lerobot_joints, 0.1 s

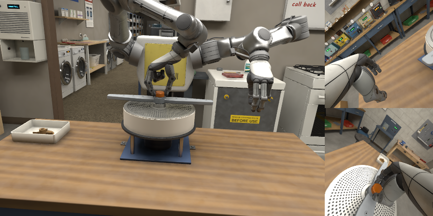R joints 125 23 -111 76 -62 101 -29, 551 5 1034, -1 0 -100, 0 -100 0, 24, tips 15 29 134, 26 70 135, 6 70 135, -11 46 60. L joints 100 92 -99 134 65 -58 72, 581 326 1016, 0 0 -100, -100 0 0, 58, tips 13 -14 134, 25 -88 136, 7 -88 136, -11 -43 71. Torso joints 631. Base. Camera 1382 57 1245, -95 -5 -31, -6 100 4
{"right_j1.pos": 124.8, "right_j2.pos": 23.1, "right_j3.pos": -111.4, "right_j4.pos": 76.3, "right_j5.pos": -61.5, "right_j6.pos": 101.4, "right_j7.pos": -29.1, "right_grip.pos": 24, "right_thumb_x.pos": 15.0, "right_thumb_y.pos": 29.0, "right_thumb_z.pos": 133.8, "right_index_x.pos": 25.6, "right_index_y.pos": 69.7, "right_index_z.pos": 135.4, "right_middle_x.pos": 6.5, "right_middle_y.pos": 69.6, "right_middle_z.pos": 135.2, "right_ring_x.pos": -11.0, "right_ring_y.pos": 45.8, "right_ring_z.pos": 60.3, "left_j1.pos": 100.5, "left_j2.pos": 92.2, "left_j3.pos": -99.1, "left_j4.pos": 133.7, "left_j5.pos": 65.3, "left_j6.pos": -57.9, "left_j7.pos": 72.4, "left_grip.pos": 56, "left_thumb_x.pos": 12.6, "left_thumb_y.pos": -13.8, "left_thumb_z.pos": 133.9, "left_index_x.pos": 25.2, "left_index_y.pos": -87.6, "left_index_z.pos": 135.8, "left_middle_x.pos": 6.8, "left_middle_y.pos": -87.8, "left_middle_z.pos": 135.8, "left_ring_x.pos": -10.7, "left_ring_y.pos": -43.3, "left_ring_z.pos": 71.3, "t1.pos": 631.4, "forward.pos": 0.0, "left.pos": 0.0, "turn_left.pos": 0.0}

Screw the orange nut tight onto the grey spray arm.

{"right_j1.pos": 121.2, "right_j2.pos": 21.3, "right_j3.pos": -113.7, "right_j4.pos": 66.9, "right_j5.pos": -48.7, "right_j6.pos": 107.8, "right_j7.pos": -9.9, "right_grip.pos": 9, "right_thumb_x.pos": 18.0, "right_thumb_y.pos": 65.9, "right_thumb_z.pos": 118.9, "right_index_x.pos": 22.7, "right_index_y.pos": 50.3, "right_index_z.pos": 128.8, "right_middle_x.pos": 5.9, "right_middle_y.pos": 52.1, "right_middle_z.pos": 127.6, "right_ring_x.pos": -11.0, "right_ring_y.pos": 45.8, "right_ring_z.pos": 60.2, "left_j1.pos": 100.4, "left_j2.pos": 92.2, "left_j3.pos": -99.1, "left_j4.pos": 133.8, "left_j5.pos": 65.3, "left_j6.pos": -57.9, "left_j7.pos": 72.4, "left_grip.pos": 55, "left_thumb_x.pos": 12.5, "left_thumb_y.pos": -14.2, "left_thumb_z.pos": 133.9, "left_index_x.pos": 25.2, "left_index_y.pos": -87.5, "left_index_z.pos": 135.8, "left_middle_x.pos": 6.8, "left_middle_y.pos": -87.8, "left_middle_z.pos": 135.8, "left_ring_x.pos": -10.7, "left_ring_y.pos": -43.6, "left_ring_z.pos": 70.6, "t1.pos": 631.5, "forward.pos": -0.1, "left.pos": 0.1, "turn_left.pos": 0.0}
